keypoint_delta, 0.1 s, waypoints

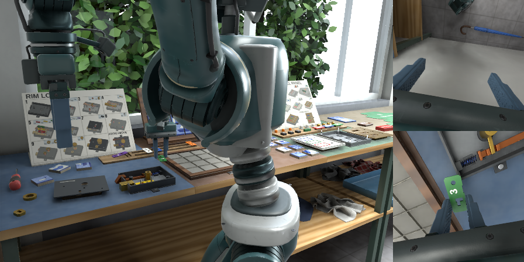R -128 391 1158, 0 100 0, -94 0 -34, 25. L -217 132 507, 1 100 0, 43 0 -90, 110. Base. Camera 452, 0 25 97, 100 -2 0

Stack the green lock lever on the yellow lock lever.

R488500460472500498529501500 L500500500 B500500500
